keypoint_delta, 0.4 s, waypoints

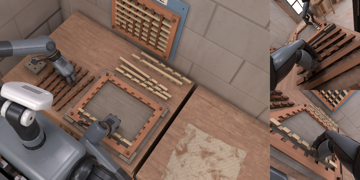R -28 1354 547, -2 100 -2, 55 3 83, 7, tips 17 35 123, 25 59 124, 6 59 124, -14 43 56. L -246 1370 806, 6 100 -4, -82 7 57, 15, tips 17 -31 124, 25 -63 125, 6 -62 125, -13 -40 67. Base. Camera 2264, 6 87 49, 100 -7 0

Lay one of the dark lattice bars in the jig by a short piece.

R491502487517502527509497514t507537481i498482493m500483490r500499500 L501502500497500502497500502t500500500i500500500m500498501r500500500 B500500500
